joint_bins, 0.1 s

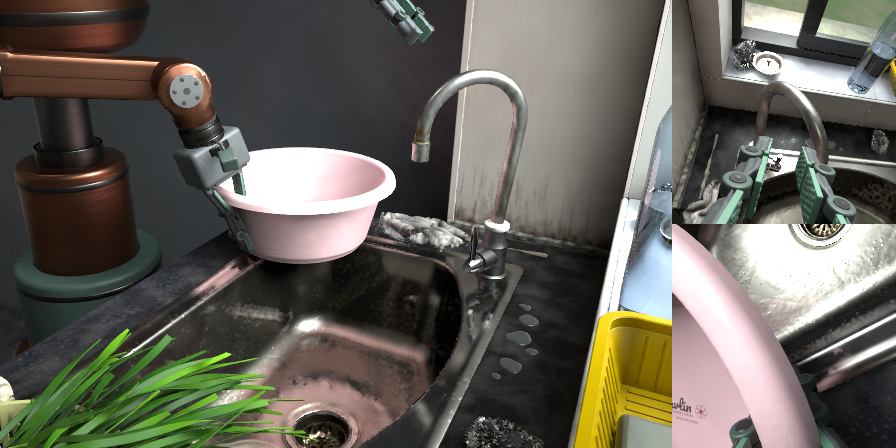R joints -28 14 -10 113 9 -65 68, 290 -356 228, 31 2 -95, -83 -48 -29, 6. L joints 60 -12 -67 70 22 -55 -139, 539 -411 558, 44 -60 -67, -80 -59 0, 26. Torso joints 671. Camera 156 -1244 646, 28 87 -40, 95 -30 1

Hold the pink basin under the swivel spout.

129 136 132 129 137 126 126 0 128 128 128 128 128 128 128 48 128
